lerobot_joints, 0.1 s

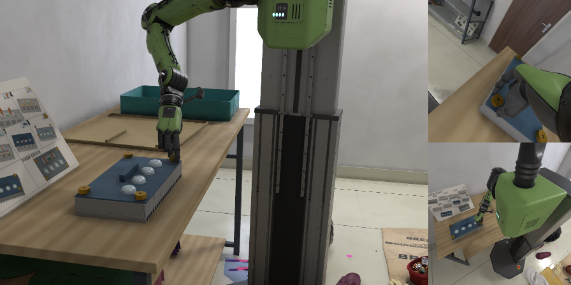R joints -60 62 131 -29 47, 227 -277 68, 1 0 -100, 95 30 1, 14, tips 2 27 125, 28 67 126, 7 44 70, -10 42 62. Torso joints 788. Base. Camera 1295 256 461, -89 -35 -28, -36 93 2
{"j1.pos": -59.8, "j2.pos": 61.7, "j3.pos": 131.2, "j4.pos": -29.0, "j5.pos": 47.0, "grip.pos": 14, "thumb_x.pos": 2.5, "thumb_y.pos": 27.2, "thumb_z.pos": 124.7, "index_x.pos": 27.8, "index_y.pos": 66.9, "index_z.pos": 125.8, "middle_x.pos": 6.6, "middle_y.pos": 44.5, "middle_z.pos": 69.8, "ring_x.pos": -9.9, "ring_y.pos": 41.6, "ring_z.pos": 61.6, "t1.pos": 788.2, "forward.pos": 0.0, "left.pos": 0.0, "turn_left.pos": 0.0}

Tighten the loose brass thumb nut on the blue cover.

{"j1.pos": -59.8, "j2.pos": 61.7, "j3.pos": 131.2, "j4.pos": -29.0, "j5.pos": 46.9, "grip.pos": 2, "thumb_x.pos": 0.5, "thumb_y.pos": 36.2, "thumb_z.pos": 124.7, "index_x.pos": 29.8, "index_y.pos": 57.9, "index_z.pos": 124.8, "middle_x.pos": 6.6, "middle_y.pos": 44.5, "middle_z.pos": 69.0, "ring_x.pos": -9.9, "ring_y.pos": 41.6, "ring_z.pos": 61.7, "t1.pos": 788.2, "forward.pos": 0.0, "left.pos": 0.0, "turn_left.pos": 0.0}
